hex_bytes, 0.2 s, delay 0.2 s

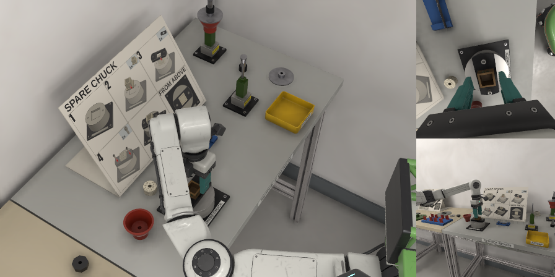R -32 1224 873, -2 100 1, 84 2 -54, 53. Base. Camera 1320, 0 77 64, 100 0 0

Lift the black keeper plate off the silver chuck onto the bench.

7FA80082C800800800575800800800
